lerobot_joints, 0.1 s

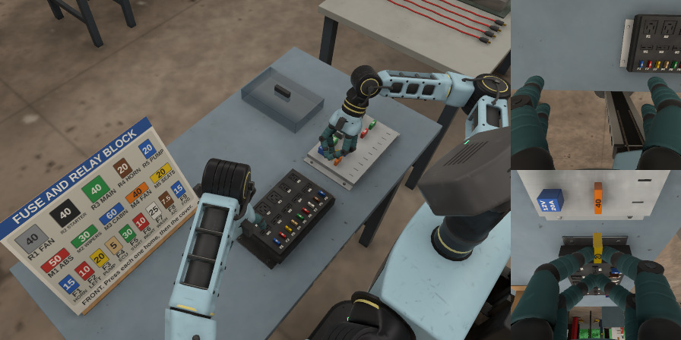R joints 62 75 -59 119 -74 78 41, 408 -217 108, 0 45 -89, -100 1 0, 2, tips 19 -7 130, 19 11 131, -19 5 130, -19 -5 129. L joints 121 57 -92 117 -64 103 -27, 379 202 254, 0 0 -100, 0 -100 0, 112, tips 19 66 131, 19 -66 131, -19 -66 131, -19 66 131. Torso joints 695. Base. Camera 96 441 1026, 39 -42 -82, -75 -66 -2
{"right_j1.pos": 62.2, "right_j2.pos": 75.3, "right_j3.pos": -59.3, "right_j4.pos": 118.7, "right_j5.pos": -74.2, "right_j6.pos": 78.4, "right_j7.pos": 40.7, "right_grip.pos": 2, "right_thumb_x.pos": 18.5, "right_thumb_y.pos": -6.9, "right_thumb_z.pos": 130.3, "right_index_x.pos": 18.6, "right_index_y.pos": 11.4, "right_index_z.pos": 130.7, "right_middle_x.pos": -18.6, "right_middle_y.pos": 4.9, "right_middle_z.pos": 129.7, "right_ring_x.pos": -18.6, "right_ring_y.pos": -4.6, "right_ring_z.pos": 129.5, "left_j1.pos": 121.3, "left_j2.pos": 56.9, "left_j3.pos": -92.4, "left_j4.pos": 116.6, "left_j5.pos": -63.6, "left_j6.pos": 103.3, "left_j7.pos": -27.4, "left_grip.pos": 100, "left_thumb_x.pos": 18.6, "left_thumb_y.pos": 66.1, "left_thumb_z.pos": 131.0, "left_index_x.pos": 18.6, "left_index_y.pos": -66.0, "left_index_z.pos": 131.1, "left_middle_x.pos": -18.6, "left_middle_y.pos": -66.0, "left_middle_z.pos": 131.1, "left_ring_x.pos": -18.6, "left_ring_y.pos": 66.1, "left_ring_z.pos": 131.0, "t1.pos": 695.5, "forward.pos": 0.0, "left.pos": 0.0, "turn_left.pos": 0.0}

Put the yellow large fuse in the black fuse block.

{"right_j1.pos": 64.7, "right_j2.pos": 65.0, "right_j3.pos": -61.4, "right_j4.pos": 120.4, "right_j5.pos": -80.2, "right_j6.pos": 78.2, "right_j7.pos": 52.4, "right_grip.pos": 0, "right_thumb_x.pos": 18.5, "right_thumb_y.pos": 16.6, "right_thumb_z.pos": 116.1, "right_index_x.pos": 18.6, "right_index_y.pos": -24.2, "right_index_z.pos": 106.0, "right_middle_x.pos": -18.6, "right_middle_y.pos": -26.6, "right_middle_z.pos": 105.6, "right_ring_x.pos": -18.6, "right_ring_y.pos": 27.5, "right_ring_z.pos": 105.5, "left_j1.pos": 121.3, "left_j2.pos": 56.9, "left_j3.pos": -92.4, "left_j4.pos": 116.6, "left_j5.pos": -63.6, "left_j6.pos": 103.3, "left_j7.pos": -27.5, "left_grip.pos": 100, "left_thumb_x.pos": 18.6, "left_thumb_y.pos": 66.1, "left_thumb_z.pos": 131.0, "left_index_x.pos": 18.6, "left_index_y.pos": -66.0, "left_index_z.pos": 131.1, "left_middle_x.pos": -18.6, "left_middle_y.pos": -66.0, "left_middle_z.pos": 131.1, "left_ring_x.pos": -18.6, "left_ring_y.pos": 66.1, "left_ring_z.pos": 131.0, "t1.pos": 695.4, "forward.pos": 0.0, "left.pos": 0.1, "turn_left.pos": 0.0}
